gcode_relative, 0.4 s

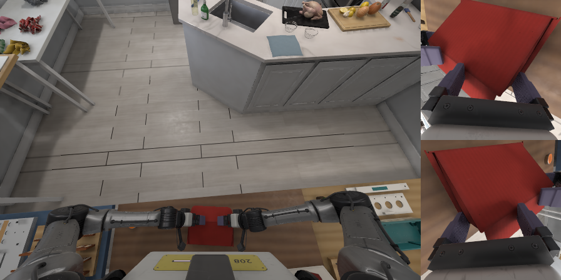R 92 -88 149, -15 59 -79, 11 81 58, 94. L 94 77 148, -16 -59 -79, -10 81 -58, 94. Base. Head 0 69. Camera 216 0 956, 36 0 -93, 0 -100 0

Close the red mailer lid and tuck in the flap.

T1 G91 G1 X2.8 Y-2.2 Z-4.7 A0.2 B2.2 C0.0 S93.9
T2 G91 G1 X2.8 Y1.7 Z-4.9 A0.1 B2.1 C0.0 S94.0
